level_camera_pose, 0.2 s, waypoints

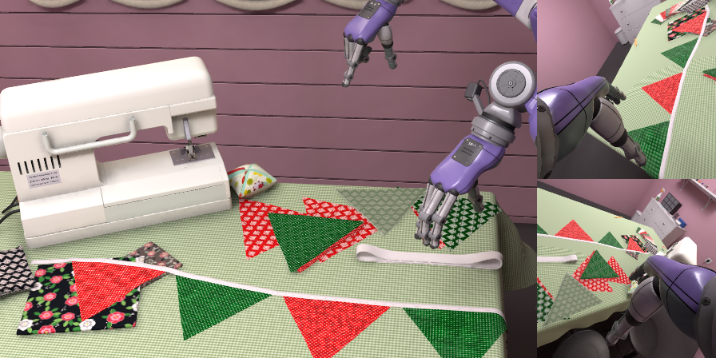R 144 757 1564, 0 100 0, -82 0 -57, 72, tips 15 -12 123, 15 105 124, 6 44 76, -10 39 68. L 226 799 1123, 0 100 0, 82 0 57, 96, tips 15 12 123, 21 -106 124, 4 -106 125, -13 -107 122. Camera 1001, -4 53 85, 100 7 0
R536689641500600500418500443072t500500500i500500500m500500500r500500500 L557700531500600500582500557096t500500500i500500500m500500500r500500500

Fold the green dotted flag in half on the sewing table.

R536689641501600499417500444072m500500499r500500498
